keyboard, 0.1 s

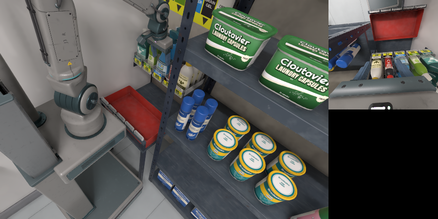R 49 447 705, 18 97 17, -71 1 70, 75. Base. Camera 1000, 11 75 66, 99 -14 0

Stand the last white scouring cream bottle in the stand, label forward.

esc
